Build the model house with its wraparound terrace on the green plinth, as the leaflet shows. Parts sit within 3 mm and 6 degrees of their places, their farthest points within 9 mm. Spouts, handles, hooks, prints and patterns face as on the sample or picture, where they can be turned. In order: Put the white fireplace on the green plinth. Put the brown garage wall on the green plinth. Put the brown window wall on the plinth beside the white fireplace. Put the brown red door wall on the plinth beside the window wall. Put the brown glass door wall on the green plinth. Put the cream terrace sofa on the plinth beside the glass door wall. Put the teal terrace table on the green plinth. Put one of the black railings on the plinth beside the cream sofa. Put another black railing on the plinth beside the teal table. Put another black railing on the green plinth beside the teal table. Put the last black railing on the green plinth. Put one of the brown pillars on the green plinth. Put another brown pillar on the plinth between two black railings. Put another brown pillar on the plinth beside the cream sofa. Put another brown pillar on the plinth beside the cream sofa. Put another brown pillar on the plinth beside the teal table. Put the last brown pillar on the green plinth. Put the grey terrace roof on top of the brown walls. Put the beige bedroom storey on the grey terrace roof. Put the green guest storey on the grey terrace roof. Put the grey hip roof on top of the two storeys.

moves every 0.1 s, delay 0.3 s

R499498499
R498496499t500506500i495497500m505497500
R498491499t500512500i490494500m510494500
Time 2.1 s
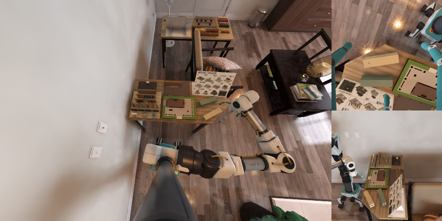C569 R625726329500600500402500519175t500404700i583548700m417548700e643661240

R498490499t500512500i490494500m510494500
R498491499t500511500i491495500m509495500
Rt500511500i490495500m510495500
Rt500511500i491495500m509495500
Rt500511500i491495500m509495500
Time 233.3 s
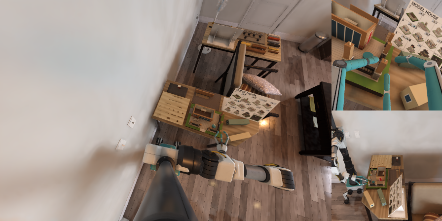C569 R633776298530543585592509463040t500474700i522513700m477514699e641661220

R488483524489517529500t500502500i498499500m501499500
R488483525489518529500t500498500i503501501
R487484525489519528500t500496501
R488484526489521527500
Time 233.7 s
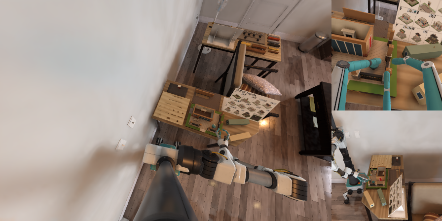C569 R631771304527561575579531447024t500481699i515509698m484509698e640650215

R488485526488522525500
R489485526488523524500
R488486525487524523500
R488487524486525522500
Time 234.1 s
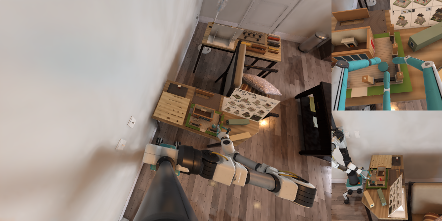C569 R627768311522576561554543428034t500477699i520511699m480511699e640646213

R488488523485526521500
R487489523484527520500
R487489523484527518500
R486489523484528517500
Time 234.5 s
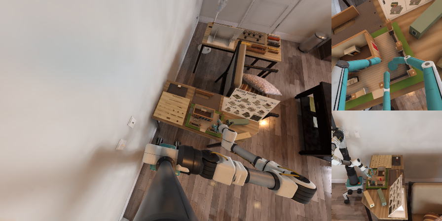C569 R624764319515589543519540410034t500477699i520511699m480512699e641648217

R487488523483528515500
R487488522483528513500
R488488522483527511500
R488489521484525509500e499526544
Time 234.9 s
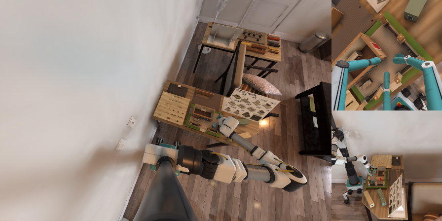C569 R620761325508597523485524404034t500477699i520511699m480511699e643657226

R490490519486522507500
R491492515488518505500
R494494509492512503500
hold
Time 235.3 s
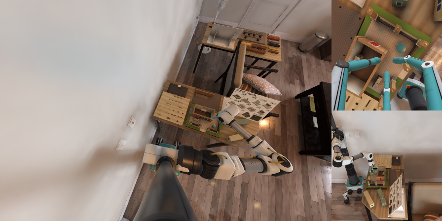C569 R617759330503600507461508408034t500477699i520511699m480511699e642666239

R498498501
hold
hold
B501500501
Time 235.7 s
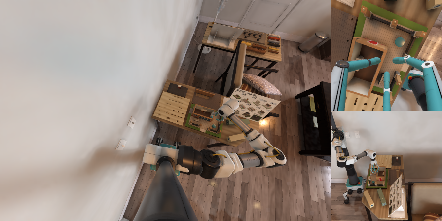C569 R616758332500600500452500413034t500477699i520511699m480511699e642669245

B507495508
B519485521
B532475535
B540470544
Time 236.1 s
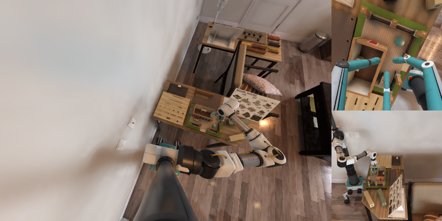C569 R617757332501600500452501413034t500477699i520511699m480511699e643669245

R505502501 B542469546
B537473540
B526481528
B512492514
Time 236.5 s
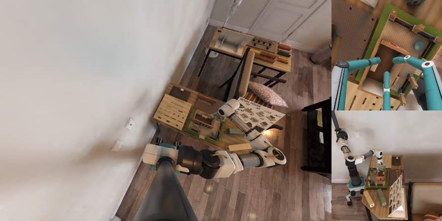C569 R618758331500600500451500413034t500477699i520511699m480511699e643669244

hold
hold
hold
hold
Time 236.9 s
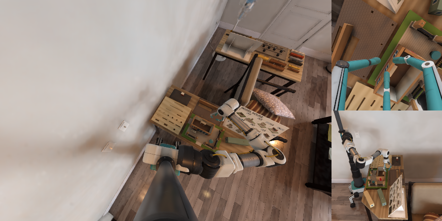C569 R613758332500600500452500413034t500477699i520511699m480511699e637669245

hold
hold
hold
hold
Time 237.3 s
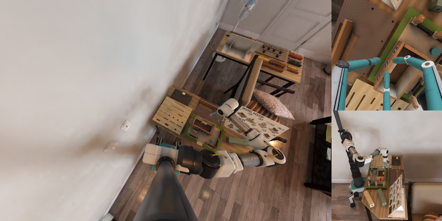C569 R616758332501600500452500412034t500477699i520511699m480511699e642669245

hold
hold
R501503508
R506509519499500500500
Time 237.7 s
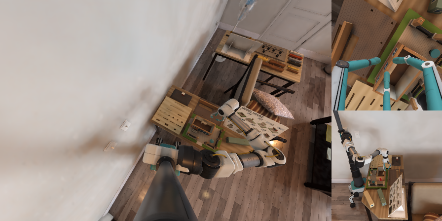C569 R616758332500600500452500413034t500477699i520511699m480511699e642669245

R512518536498500501500
R516525550497500501500
R519530558497500502500
R520532561
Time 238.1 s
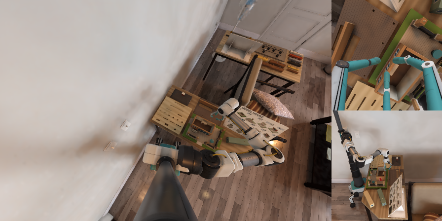C569 R618760337500600499452499413034t500477699i520511699m480511699e641672250

R520532560498500501500
R520532558498500501500
R519532556498500500500
R517533551498500500500
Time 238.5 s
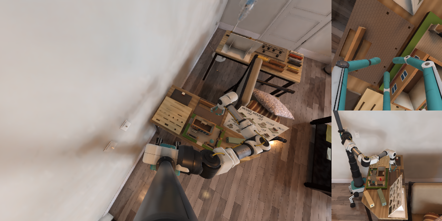C569 R624770354497600496452495413034t500477699i520511699m480511699e634681267

R514531542499500500500
R510528531
R506519518500500499500
hold
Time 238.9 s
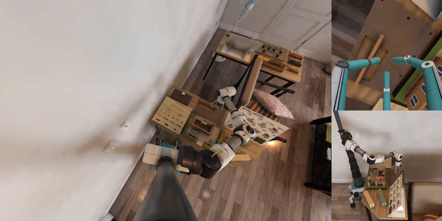C569 R629781370496600493452491413034t500477699i520511699m480511699e622688285

hold
hold
hold
hold
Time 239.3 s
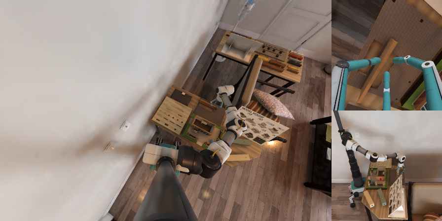C569 R632786375496600492452491413034t500477699i520511699m480511699e617690292

hold
hold
hold
R499497498
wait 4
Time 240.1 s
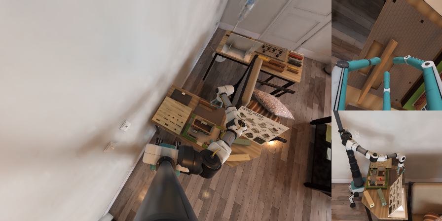C569 R632786375496600492452492413034t500477699i520511699m480511699e617690292

R498506499
R498513499
R498520499500500501500
R499521499t500503500i498499500m502499500
R499516499t500508500i493496500m506496500
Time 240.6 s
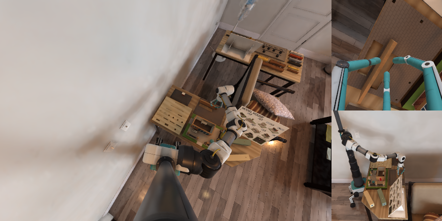C569 R632786375496600492452492413034t500477699i520511699m480511699e616690292

R499508500t500511500i490495500m510495500
Rt500504499i494497499m505497499
Rt500513495i484491493m516491493
Rt500517493i479488490m521488490
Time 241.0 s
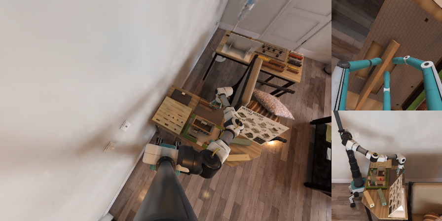C569 R631793375495600492452491413019t500484700i514508699m486508699e613693294

Rt500522491i475484487m525485487
Rt500527488i473482484m526482485
Rt500527488i473481483m527482484
R499493498t500529487i471480482m529480483
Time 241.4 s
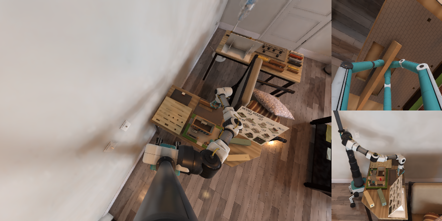C569 R632794375495600492452491413004t500488697i504506696m496506696e613693294

R499488498
R499482498t500529488e506491500
R498478499
R498481499
hold
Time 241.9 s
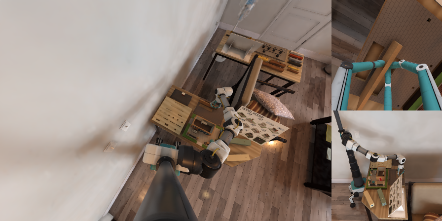C569 R632792375496600493452491413004t500489697i504506696m496506696e614692293

R499493498
hold
hold
hold
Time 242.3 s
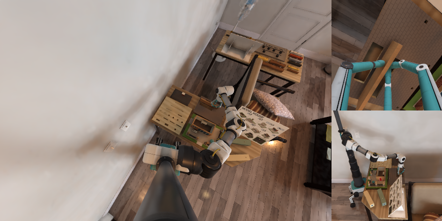C569 R632787375496600493452491413004t500489697i504506696m496506696e616690293

R498487498
R497475497
R496457494499500500500
R493443490
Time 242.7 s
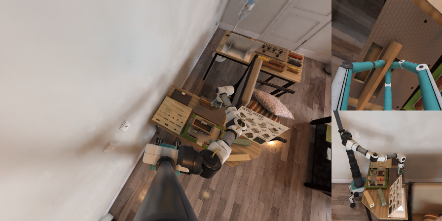C569 R632787375495600493452491413004t500489697i504506696m496506696e617689292

R490435482
R485434473498500500500
R479441461
R474449452497500500500e528479460
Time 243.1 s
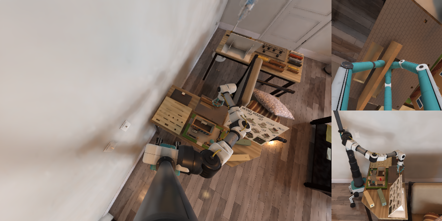C569 R630773373496600492452491413004t500489697i504506696m496506696e623684287

R470462444496500500500e526481456
R467472439
R466480436496500500500
R466484434
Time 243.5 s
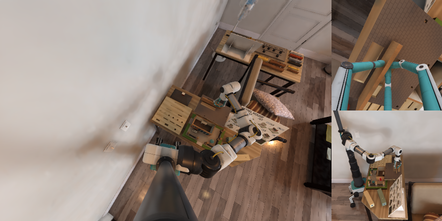C569 R623755358497599490452490413004t500489697i504506696m496506696e632678275

R468487433496500501500
R470489432
R474494431497500501500
R478499432
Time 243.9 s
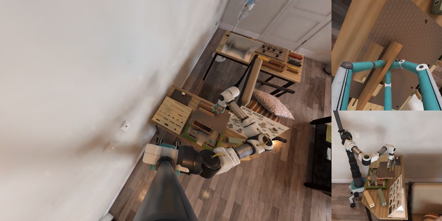C569 R613751338497599488452488413004t500489697i504506696m496506696e638673260

R483510440
R487521451
R492530468
R495531481
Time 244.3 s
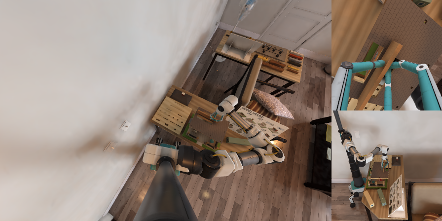C569 R607751321497599487452487413004t500489697i504506696m496506696e642668245

R497523491
R498513496499500500500
hold
hold
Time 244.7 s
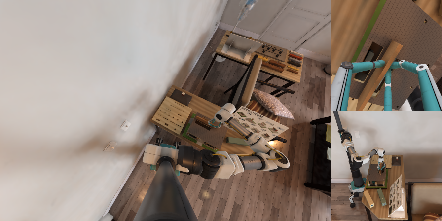C569 R605761312496599486452486414004t500489697i504506696m496506696e642667240

hold
hold
hold
hold
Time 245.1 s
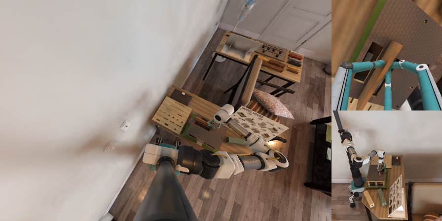C569 R605762312496599486452486414004t500489697i504506696m496506696e642668240

hold
R499498500
hold
hold
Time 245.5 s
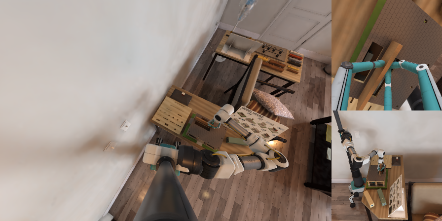C569 R606762312496599485452485414004t500489697i504506696m496506696e642668241

R499499500499500500500
R498501500498499499500
R498503500
R498504500
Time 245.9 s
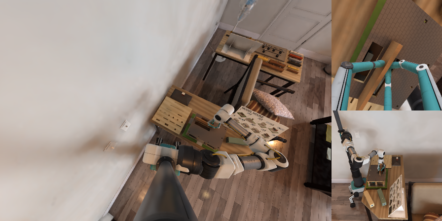C569 R606762313496599485452485414004t500489697i504506696m496506696e642668241

R499504499499500500500
R499504499
R499504499
R499504499
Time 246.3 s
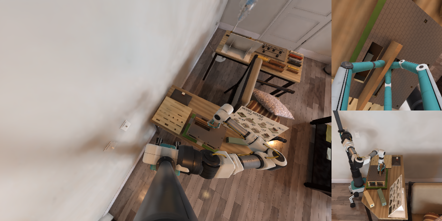C569 R606763313497599484452484414004t500489697i504506696m496506696e642669242

R498504499
R498504499
R498504499
R499504500
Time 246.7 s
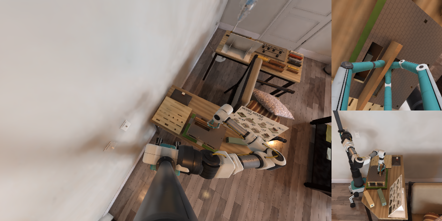C569 R606765312497599484452484414004t500489697i504506696m496506696e642670242

R499503500
hold
hold
R498500499
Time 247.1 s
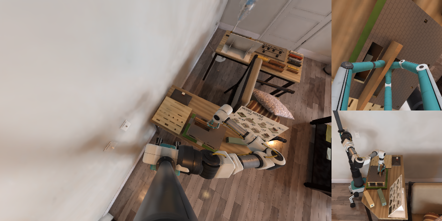C569 R606766313497599484452484414004t500490697i504507696m496507696e642671243

R498499499t500521492i478483488m522483488
R498498500t500507498i492494497m508494497
Rt500499500i500501500m499500500
Rt500499500i501500500m499500500
Rt500499499i501500499m499500499
R499499499t500498499i501500499m499500499
